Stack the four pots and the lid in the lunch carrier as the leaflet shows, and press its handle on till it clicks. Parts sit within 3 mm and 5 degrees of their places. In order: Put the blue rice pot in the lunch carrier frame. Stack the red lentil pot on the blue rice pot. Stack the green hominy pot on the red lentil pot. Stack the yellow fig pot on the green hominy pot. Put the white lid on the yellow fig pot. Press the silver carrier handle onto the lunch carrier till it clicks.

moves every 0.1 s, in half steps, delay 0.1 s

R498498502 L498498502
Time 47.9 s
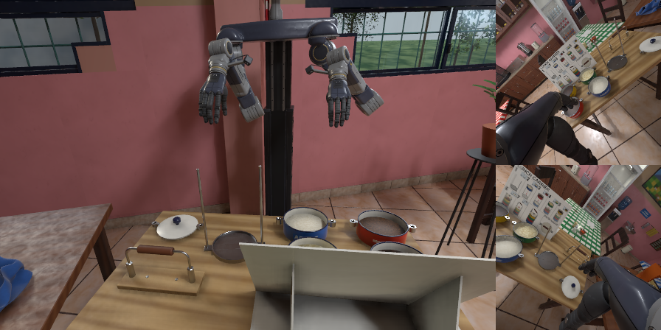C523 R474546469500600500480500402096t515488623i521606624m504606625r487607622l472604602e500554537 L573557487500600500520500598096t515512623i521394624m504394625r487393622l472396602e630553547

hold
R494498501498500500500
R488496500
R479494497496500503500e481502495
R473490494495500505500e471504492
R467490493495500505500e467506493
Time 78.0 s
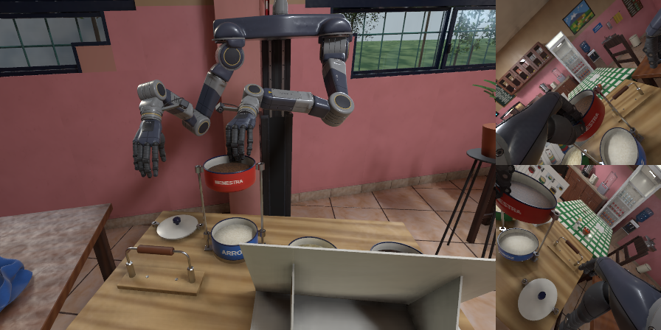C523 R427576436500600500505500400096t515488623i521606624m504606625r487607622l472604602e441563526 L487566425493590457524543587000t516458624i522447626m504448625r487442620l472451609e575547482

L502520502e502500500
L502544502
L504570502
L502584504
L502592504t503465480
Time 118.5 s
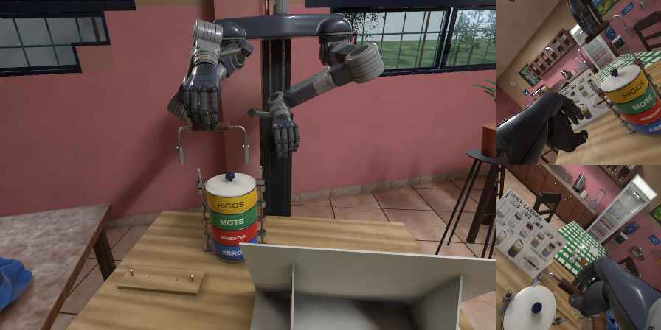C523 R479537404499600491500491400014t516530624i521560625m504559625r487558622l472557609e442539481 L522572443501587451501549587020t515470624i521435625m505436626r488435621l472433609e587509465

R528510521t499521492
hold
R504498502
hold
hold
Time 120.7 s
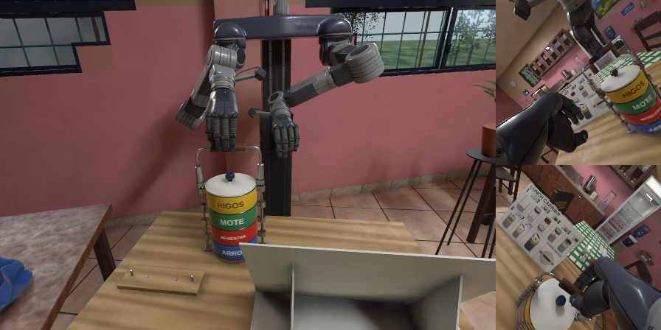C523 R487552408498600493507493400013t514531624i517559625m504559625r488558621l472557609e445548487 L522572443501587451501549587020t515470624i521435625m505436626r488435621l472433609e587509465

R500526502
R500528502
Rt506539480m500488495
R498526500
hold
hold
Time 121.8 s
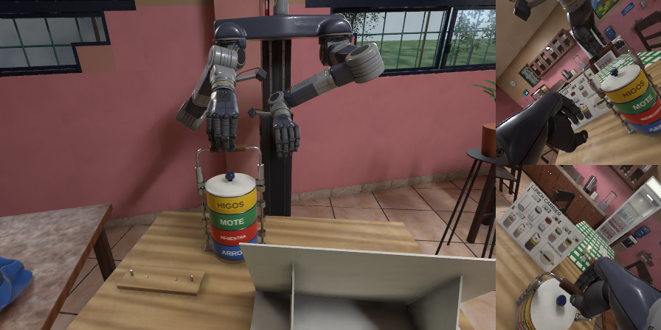C523 R487552408498600494507494400013t514531624i516559625m503559625r488558621l472555609e445548487 L522573443501587451501549587020t515470624i521435625m505436626r488435621l472433609e587509465

R498494502
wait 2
Rt505537483i504478491m502489495r500496499
Rt502517495i502491497m501495498r500498499
Rt500499500i501500500m499500500r500501500
Rt500498500i500502500m499502500r500502500l500502500
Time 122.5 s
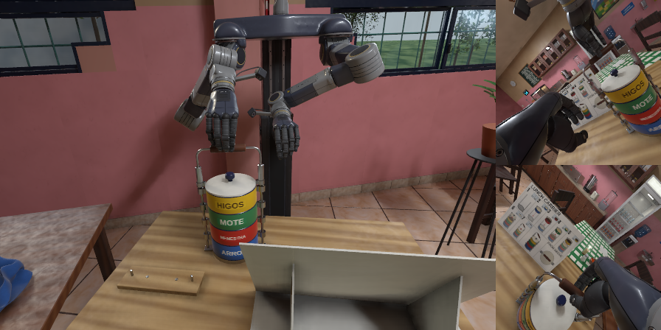C523 R487552407498600494507494400014t514530624i517560625m503560625r487558621l472555609e445547487 L522572443501587451501549587020t515470624i521435625m505436626r488435621l472433609e587509465

Rt500498500i499503500m499503500r500503500l500504500
Rt500497500i499504500m500504500r500504500l500505500
R502498502t500492500i501510500m500510500r500510500l500514500
Rt500488500i503513500m501514500r500513500l500518500
Ri503511500r500511500l500514501
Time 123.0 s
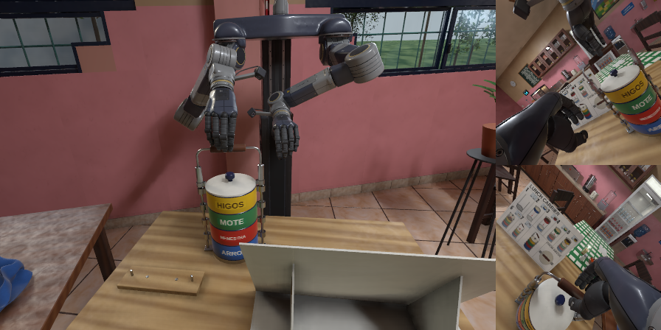C523 R486552407498600494507494400033t514522624i517570625m502570625r487568621l472568609e445547486 L522572443501587451501549587020t515470624i521435625m505436626r488435621l472433609e587509465

Rt501495500i503506500m501507500r500509500l500511500
Ri502502500m501502500
Ri502501500
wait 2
R502498502
R502480504
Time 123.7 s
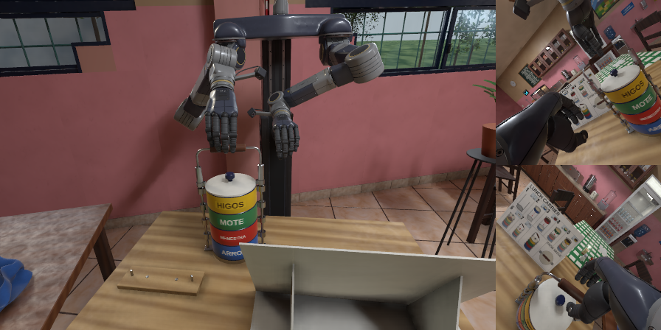C523 R486552407498600494507494400044t515517624i521576625m504576626r487577621l472579609e445547486 L522572443501587451501549587020t515470624i521435625m505436626r488435621l472433609e587509465

R501456506
R483450524
R458456547
R438462565
R431468570
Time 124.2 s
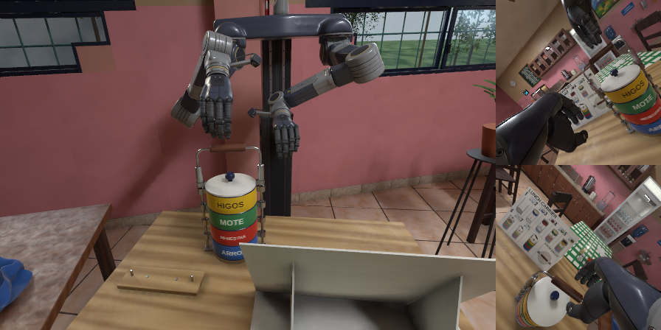C523 R480541414498600494507494400044t515517624i521576625m504576626r487577621l472579609e440544488 L522573443501587451501549587020t515470624i521435625m505436626r488435621l472433609e587509465

R440476561e467504536
R456482547
R476490529
R492496513
hold
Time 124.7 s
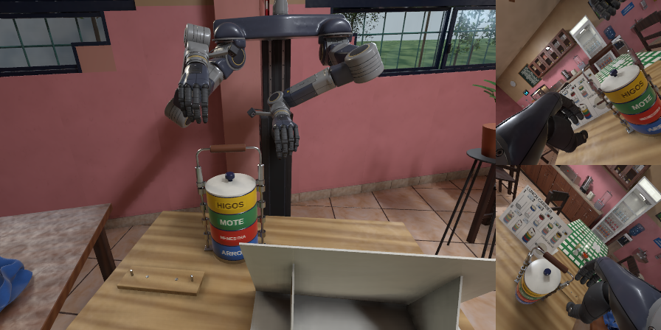C523 R468537426498600494507494400044t515517624i521576625m504576626r487577621l472579609e435546495 L522572443501587451501549587020t515470624i521435625m505436626r488435621l472433609e587509465

hold
hold
R502498502
hold
hold
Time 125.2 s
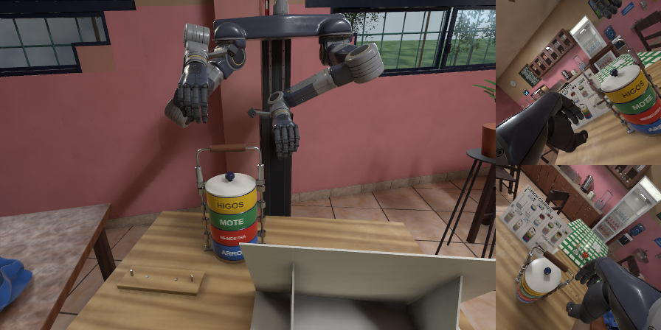C523 R467537426498600494507494400044t515517624i521576625m504576626r487577621l472579609e435545495 L522572443501587451501549587020t515470624i521435625m505436626r488435621l472433609e587509465

hold
hold
hold
hold
hold
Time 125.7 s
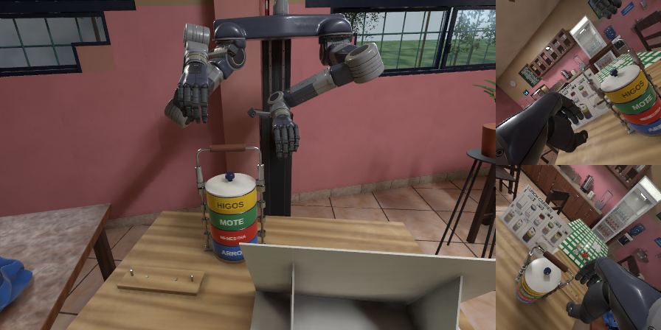C523 R468537426498600494507494400044t515517624i521576625m504576626r487577621l472579609e435545495 L522572443501587451501549587020t515470624i521435625m505436626r488435621l472433609e587509465

done
